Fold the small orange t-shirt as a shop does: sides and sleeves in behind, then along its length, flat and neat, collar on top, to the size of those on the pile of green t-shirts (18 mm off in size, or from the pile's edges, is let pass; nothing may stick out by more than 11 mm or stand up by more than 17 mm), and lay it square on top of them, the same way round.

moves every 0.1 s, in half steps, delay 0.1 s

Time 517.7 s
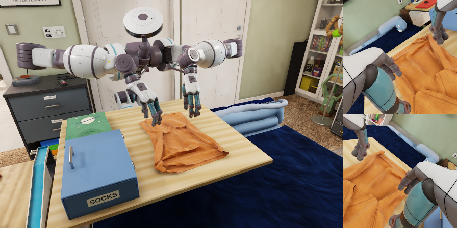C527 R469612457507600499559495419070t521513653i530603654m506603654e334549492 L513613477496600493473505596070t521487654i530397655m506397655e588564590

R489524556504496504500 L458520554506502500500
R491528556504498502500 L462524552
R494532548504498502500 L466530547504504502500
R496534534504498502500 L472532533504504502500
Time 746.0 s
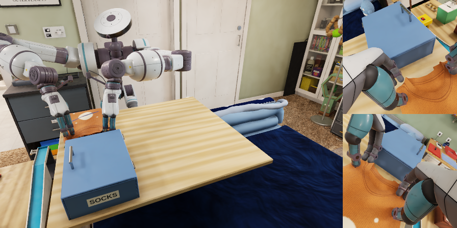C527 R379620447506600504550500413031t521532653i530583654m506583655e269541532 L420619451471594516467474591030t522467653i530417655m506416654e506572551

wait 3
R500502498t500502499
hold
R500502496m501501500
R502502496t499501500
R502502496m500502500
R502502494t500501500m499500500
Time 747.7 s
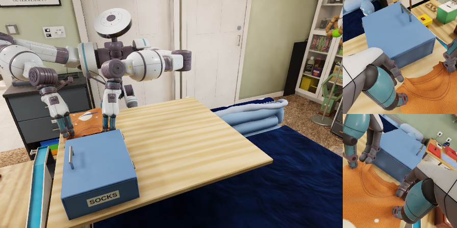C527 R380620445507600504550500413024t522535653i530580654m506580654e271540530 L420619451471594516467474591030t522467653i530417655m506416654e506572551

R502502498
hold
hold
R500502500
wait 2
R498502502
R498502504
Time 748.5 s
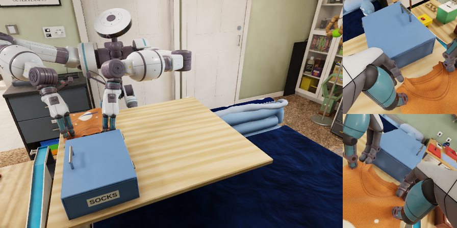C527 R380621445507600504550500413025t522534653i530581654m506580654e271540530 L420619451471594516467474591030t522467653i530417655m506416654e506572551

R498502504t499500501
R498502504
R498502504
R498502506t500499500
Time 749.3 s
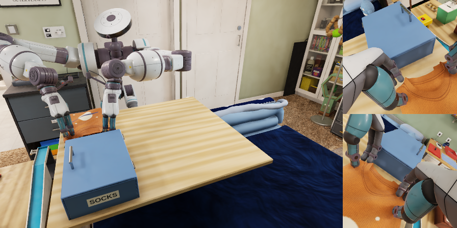C527 R380620447507600504550500413024t521536653i530581654m506580654e270541531 L420619451471594516467474591030t522467653i530417655m506416654e506572551

R498502502
hold
R500502502
hold
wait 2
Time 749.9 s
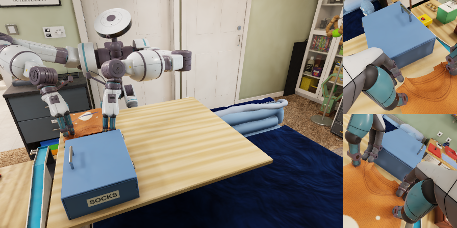C527 R379621448507600504550500413024t521536653i530581654m506580654e269541532 L420619451471594516467474591030t522467653i530417655m506416654e506572551

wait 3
R500496500 L500494500
R500488500 L500484500
R500476500 L500472500
R500466500 L500462500
R500460500 L500458500500500498500
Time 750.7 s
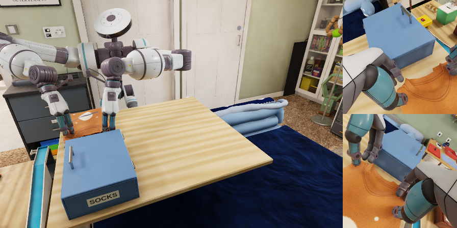C527 R379618448507600504550500413025t521535653i530581654m506579654e269540532 L420616451471594516467474591030t522467653i530417655m506416654e506571551

R498460500502500502500t500497500i500502500m500504500 L500460504500502496500e496474502
R494464502506502502500 L501466514500504496500e500470504
R488468505508504504500t500498500 L505468526502504494500
R478470509510504504500 L506468538502504492500
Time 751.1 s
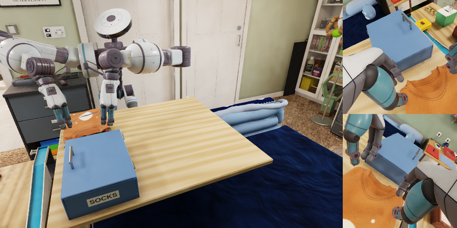C527 R379610448506600506549502413029t521533653i530583654m506582654e269538534 L421608452473595517468475591030t522467653i530417655m506416654e505566551

R471472515510504504500 L506472546502504492500
R465476516510504504500 L504478550504504492500
R465480518510504504500 L504482552504506494500
R465484518510502504500 L500488552504504494500
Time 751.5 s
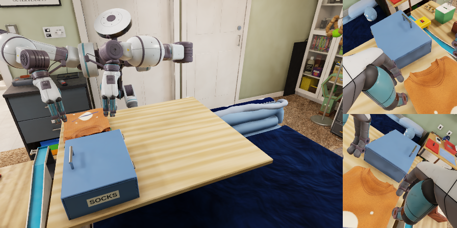C527 R373604451503599512547509412030t521533653i530583654m506583654e267536536 L422602462479596519469475592030t522467653i530417655m506416654e509561554

R467486521510502504500 L500492550502502494500e515482517
R471490523508502504500e483504513 L496494548502502496500e515484517
R473490525508500504500 L494494548e517488517
R473494527508500504500 L494500552
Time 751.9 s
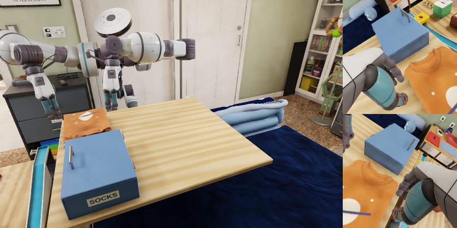C527 R366601455501598518545516412030t521533653i530583654m506583654e263536540 L422600472483596520470475592030t522467653i530417655m506416654e513558558

R473492527506500504500 L492496552
R473494531506500504500 L490498554502502498500
R472494533508500504500 L488498553
R475498531 L488498548e511490513
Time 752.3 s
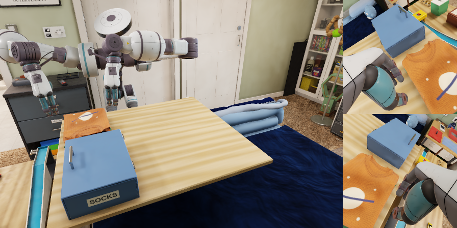C527 R360600462498597522544521413030t521533653i530583654m506583654e258538544 L420599483483596521470475592030t522467653i530417655m506416654e516557561

R479498525506500502500 L490498542
R485500519 L493498530
R491500512504500502500 L495502520
R496500504 L498502508
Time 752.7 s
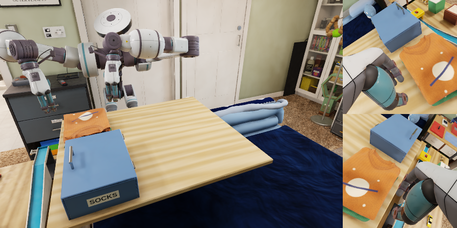C527 R355599468497596526544525414030t521533653i530583654m506583654e254540547 L418599492484596521470475592030t522467653i530417655m506416654e518555563

hold
R500500500
hold
Rt500498500i500502500m500502500 L500498502t500502500i500498500m500499500
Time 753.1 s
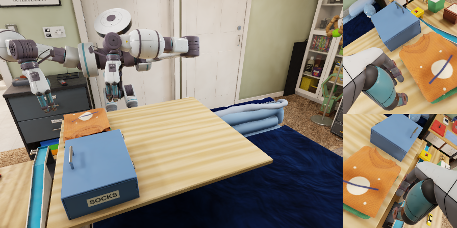C527 R355599468496596527544526414030t521533653i530583654m506583654e254540547 L418599493484596521471475592030t522467653i530417655m506416654e518556563

R498496504t500494500i500505500m500506500 L500494504t500505500i500495500m500495500
R496490506t500491500i500509500m500509500 L500488506t500509500i500492500m500492500
R493480512t500489500i500510500m500510500 L497480512t500510500i500490500m500490500
R491474516t500489500i500511500m500511500 L495474518t500511500i500489500m500489500
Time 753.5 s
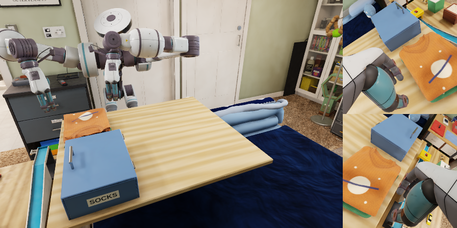C527 R354598469496596527544526414044t521526653i530590654m506591654e254540548 L418598494484596521471475592043t521474653i530411655m506410655e518555564

R489470518t500489500i500511500m500511500 L497470522t500511500i500489500m500489500
R489468520t500489500i500511500m500511500 L497468522t500512500i500489500m500489500
R489468520t500489500i500511500m500511500 L497466522t500512500i500489500m500489500e500474510
R489466520t500488500i500511500m500511500 L497466522t500511500i500489500m500489500
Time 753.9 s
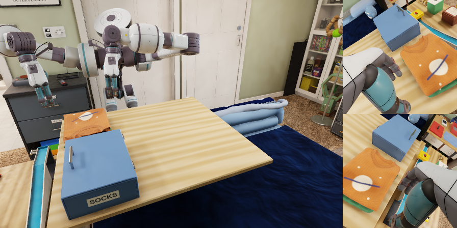C527 R352591473496596527544526414072t521512653i530604654m505604654e252540551 L417591499484596521470475592071t521487654i530396655m505396655e519552565

R489468520t501488500i500511500m500511500 L497466522t500511500i500489500m500489500
R489466520t501491500i500508500m500508500 L497468522t500509500i500491500m500491500
R489468520 L497470522
R489468518t500498500i500502500 L497468522
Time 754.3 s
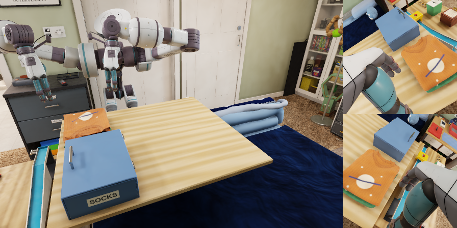C527 R350584477496596527544526414098t522499653i530617654m505617654e249540554 L416584504484596521470475592097t521501654i530383655m505383655e519548567

R489470518 L497466520
R491470516 L497470518
R493476512 L497478516
R496486508 L498486510
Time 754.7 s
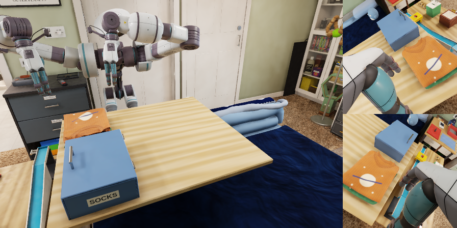C527 R348578481496596527544526414100t521498653i530618654m505618654e248540557 L415578508483596521470475592099t521502653i530382655m505382655e519544568

R496494504 L500494504
hold
L500500500
hold
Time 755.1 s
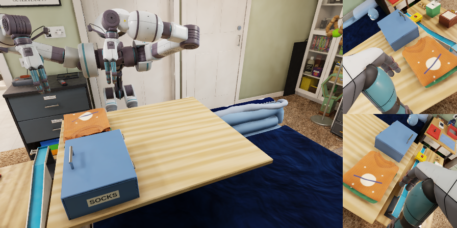C527 R347577482496596527544526414100t521498653i530618654m505618654e247540557 L415576509483596521471475592099t521502653i530382655m505382655e519543569

hold
hold
hold
hold
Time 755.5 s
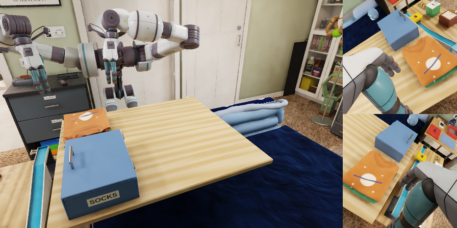C527 R347577482496596527544526414100t521498653i530618654m505618654e247540557 L415576509484596521471475592099t521502653i530382655m505382655e519543569

hold
hold
hold
hold
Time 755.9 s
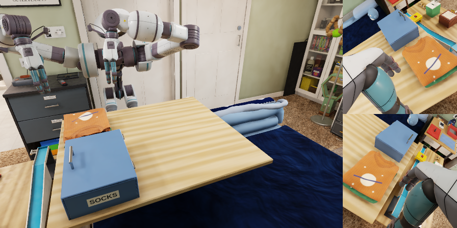C527 R347577482496596527544526414100t521498653i530618654m505618654e247540557 L415576509484596521471475592099t521502653i530382655m505382655e519543569

done
